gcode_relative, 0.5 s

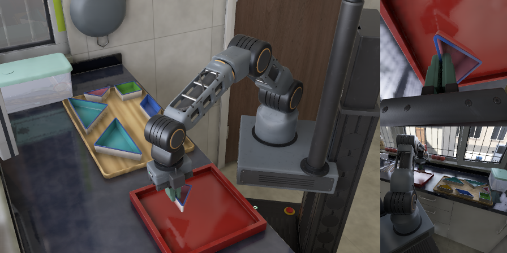R 338 471 94, -7 -5 -100, -80 -59 9, 3. Base. Camera 199 1226 827, 11 -81 -57, -99 -13 1

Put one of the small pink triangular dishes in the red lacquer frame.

G91 G1 X-5.0 Y9.0 Z-2.8 A0.0 B0.0 C0.0 S0.0
